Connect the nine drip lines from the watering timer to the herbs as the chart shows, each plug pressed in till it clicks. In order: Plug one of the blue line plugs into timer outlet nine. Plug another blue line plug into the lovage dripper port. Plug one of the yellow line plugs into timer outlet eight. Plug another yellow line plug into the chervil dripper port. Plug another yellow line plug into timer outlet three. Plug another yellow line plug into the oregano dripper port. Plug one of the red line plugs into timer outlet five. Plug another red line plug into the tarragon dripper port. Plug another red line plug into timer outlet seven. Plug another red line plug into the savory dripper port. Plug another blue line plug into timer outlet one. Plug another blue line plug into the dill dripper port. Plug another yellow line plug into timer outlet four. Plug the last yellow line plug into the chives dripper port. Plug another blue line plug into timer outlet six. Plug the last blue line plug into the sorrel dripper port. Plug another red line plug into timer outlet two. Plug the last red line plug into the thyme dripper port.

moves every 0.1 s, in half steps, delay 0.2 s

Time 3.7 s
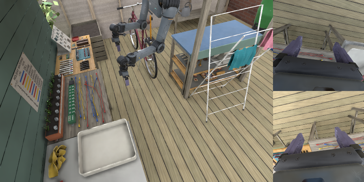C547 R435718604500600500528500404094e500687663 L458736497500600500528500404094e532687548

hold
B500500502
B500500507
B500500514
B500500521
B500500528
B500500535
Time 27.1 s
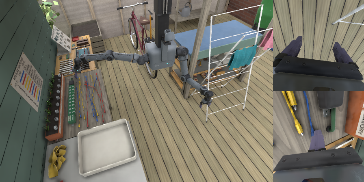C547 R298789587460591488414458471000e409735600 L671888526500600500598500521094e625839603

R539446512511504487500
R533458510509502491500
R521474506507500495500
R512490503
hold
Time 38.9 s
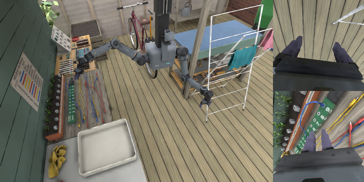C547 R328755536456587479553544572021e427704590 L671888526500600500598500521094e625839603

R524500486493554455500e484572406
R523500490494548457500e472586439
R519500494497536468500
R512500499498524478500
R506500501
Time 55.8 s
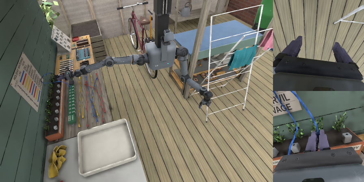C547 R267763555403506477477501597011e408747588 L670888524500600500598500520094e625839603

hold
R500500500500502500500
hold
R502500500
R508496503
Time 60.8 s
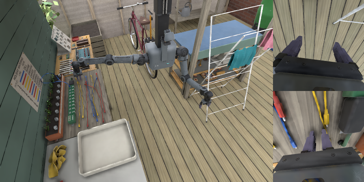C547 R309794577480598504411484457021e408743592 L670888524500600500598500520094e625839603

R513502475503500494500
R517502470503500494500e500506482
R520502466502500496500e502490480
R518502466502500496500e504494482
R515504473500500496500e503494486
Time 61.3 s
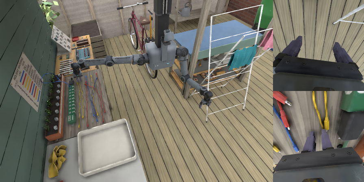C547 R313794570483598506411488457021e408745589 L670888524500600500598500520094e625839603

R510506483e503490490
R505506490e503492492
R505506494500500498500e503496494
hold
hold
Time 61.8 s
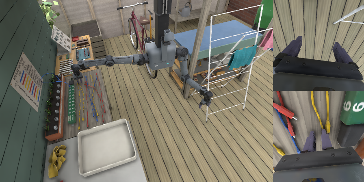C547 R314794566485599507410489457021e409742586 L669888524500600500598500520094e625839603

hold
R502506500500500498478
hold
hold
hold
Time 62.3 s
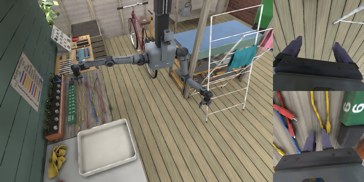C547 R315794566485599507410490457021e409744586 L669888524500600500598500520094e625839603

hold
R506508503
hold
hold
hold
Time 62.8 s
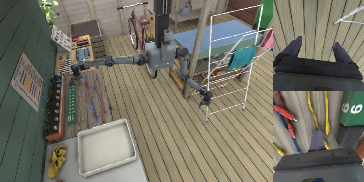C547 R314794565485599507410489457000e409743586 L669888524500600500598500520094e625839603

hold
R502506502
R500502502500500498521
R500502502500500500500
hold
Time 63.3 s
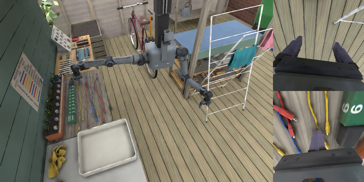C547 R314794565486599507410490457000e409746586 L670888524500600500598500520094e625839603

hold
hold
hold
R502500500
R502492500
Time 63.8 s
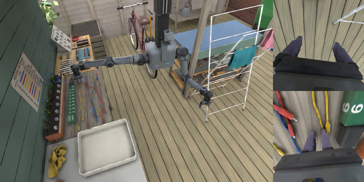C547 R314794565485599507410490457021e409745586 L670888524500600500598500520094e625839603

R504480500
R508462499
R512448497
R513444495
R512446497
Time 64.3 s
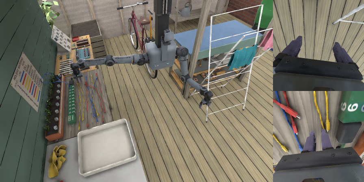C547 R316785565485599507410490457021e410739586 L670888524500600500598500520094e625839603

R510458499
R508474499
R504490498
hold
hold
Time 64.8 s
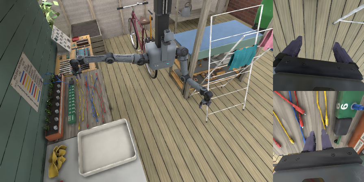C547 R318777564485599507410490457021e411733586 L670888524500600500598500520094e625839603

hold
R497506490498500502497
R494516477496502504500
R490530459493504507500
R486542442491506511500
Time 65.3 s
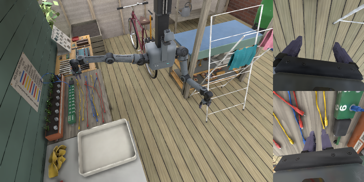C547 R317779561483599505410487458020e411734585 L670888524500600500598500520094e625839603

R484548440491506511500
R486546446491506509500
R488538464493504507500
R490532481496502504500
R493522491498500502500
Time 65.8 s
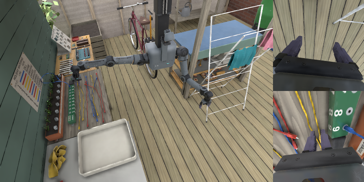C547 R314791548476597499410477464018e411740579 L670888524500600500598500520094e625839603

R494512499498500502503
R498504504500500500500
R499502510500498496500
R498502520
R495502528500500498500
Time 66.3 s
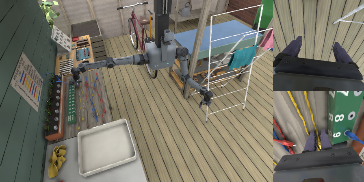C547 R313794548476597498410477464021e410745580 L670888524500600500598500520094e625839603

R491502531e499490508
R489502531500500502500
R489502527500500504500
R491502523
R494504515
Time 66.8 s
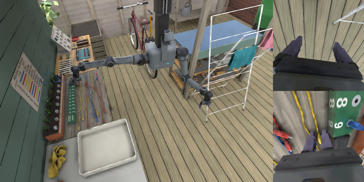C547 R311794556476597498410477464021e410741583 L670888524500600500598500520094e625839603

R497506510
R499506506502500502479
hold
hold
hold
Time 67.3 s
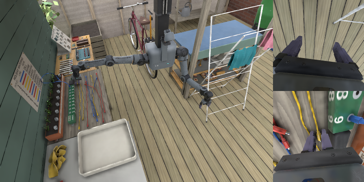C547 R310794557475597498410476464014e410740584 L670888524500600500598500520094e625839603

hold
hold
hold
hold
R502494500
R504484500500502500500
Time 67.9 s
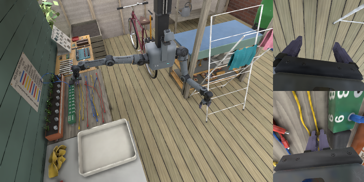C547 R310794558475597498410476464011e410740584 L670888524500600500598500520094e625839603

R506466499496506504500
R509456493489514509500
R506456485480528520500
R504464480473542529500
R502468478466552537500
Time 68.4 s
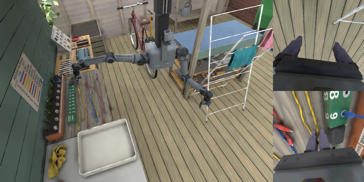C547 R311785556463593492409463482011e416724582 L669888524500600500598500520094e625839603

R501474476462556538500
R499476476460556538500
R499474476458554538500
R501472476450546533500
R501472474441534530500
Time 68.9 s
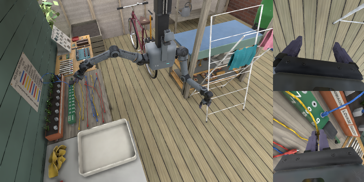C547 R312777549429569488434440545011e432705574 L670888524500600500598500520094e625839603

R501472472431524527500
R501472472425516524500
R501470470423512524500
R499474470427512524500
R483484468437510523500
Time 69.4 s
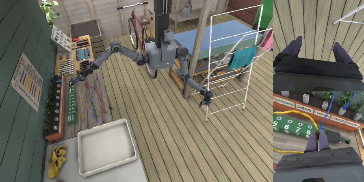C547 R312769541412535468458476588011e431700587 L670888524500600500598500520094e625839603

R466500464452506521500
R449518464470504517500
R441532470485502512500
R454536479
R471536489500500502500
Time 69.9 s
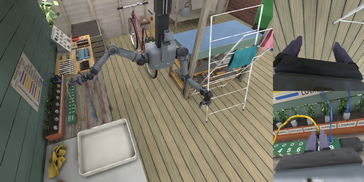C547 R301773532407510465464501593011e419716589 L669888524500600500598500520094e625839603

R487526495
R496516500
R500506500
hold
hold
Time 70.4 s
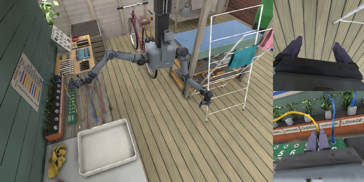C547 R298778531407509465464500593011e416722587 L670888524500600500598500520094e625839603

hold
hold
R500506500
R500510498
R502510498
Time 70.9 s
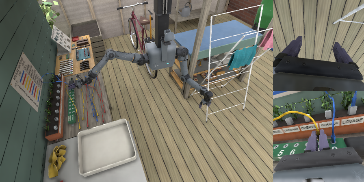C547 R298778531407510465464500593011e415723587 L670888524500600500598500520094e625839603

R502508500
R500514502
R502520502
R504526502
R504532502
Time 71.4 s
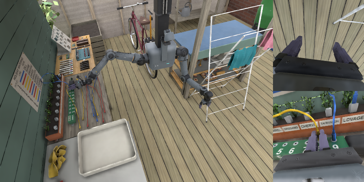C547 R298780531407508464464500593011e415724587 L669888524500600500598500520094e625839603

R504534502
R504534502
R504528502
hold
hold
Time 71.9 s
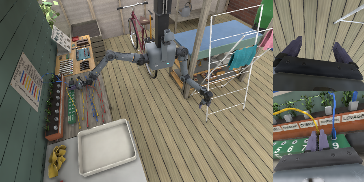C547 R298782531407506464464500593011e414726587 L669888524500600500598500520094e625839603

hold
hold
hold
hold
R502516502500500496500
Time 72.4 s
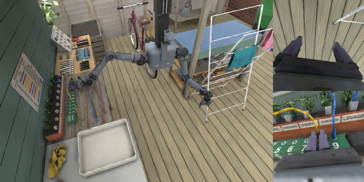C547 R298782531407506464464500593011e414726587 L669888524500600500598500520094e625839603

R500506502500500498510
R500504500
R500502500
hold
R500502500500500500500
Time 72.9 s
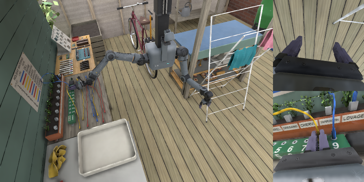C547 R298782531407506464464500593011e414726587 L670888524500600500598500520094e625839603

hold
R502500502
R508498503
R517490506
R533472514e522454504
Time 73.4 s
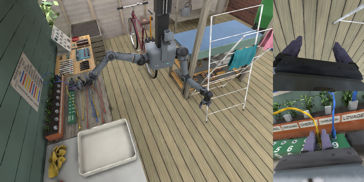C547 R299782531407506464464500593021e414725587 L670888524500600500598500520094e625839603

R546452519
R548426517
R545406515498500496500
R533408512496502483500
R523424507493506471500
